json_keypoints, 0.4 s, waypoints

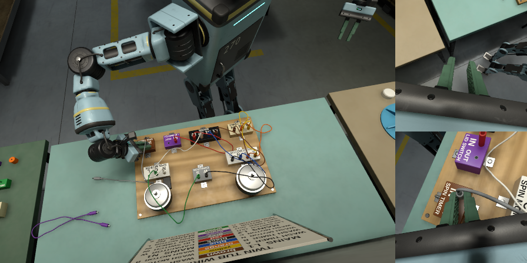R 75 -540 52, 6 67 -74, 100 -7 1, 11. L 378 344 230, 21 -53 -82, -93 -35 -1, 23. Base. Camera 546 -642 916, -37 30 -88, 70 71 -5
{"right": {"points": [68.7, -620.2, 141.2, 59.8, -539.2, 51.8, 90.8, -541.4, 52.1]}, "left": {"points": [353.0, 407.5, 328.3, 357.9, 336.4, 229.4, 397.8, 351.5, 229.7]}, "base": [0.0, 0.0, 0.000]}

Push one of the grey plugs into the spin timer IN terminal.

{"right": {"points": [67.8, -620.0, 131.8, 65.0, -540.5, 41.4, 84.9, -542.1, 41.6]}, "left": {"points": [353.0, 406.2, 329.1, 358.0, 335.2, 230.2, 397.9, 350.4, 230.5]}, "base": [-0.1, 0.0, 0.000]}
